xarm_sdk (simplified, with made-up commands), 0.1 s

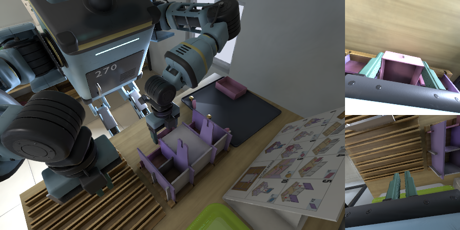R 533 -269 948, 0 0 -100, 0 100 0, 12. L 424 -17 801, 0 0 -100, 0 100 0, 82. Base. Camera 746 -237 1322, -53 43 -73, 66 75 -4
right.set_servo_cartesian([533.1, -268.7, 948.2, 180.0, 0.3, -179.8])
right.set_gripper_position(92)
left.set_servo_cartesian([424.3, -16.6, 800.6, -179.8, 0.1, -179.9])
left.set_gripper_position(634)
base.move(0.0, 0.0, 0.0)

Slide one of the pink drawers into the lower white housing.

right.set_servo_cartesian([533.1, -268.5, 947.9, 180.0, 0.2, -179.8])
left.set_servo_cartesian([442.3, -16.7, 799.6, -179.7, 0.1, -179.9])
left.set_gripper_position(557)
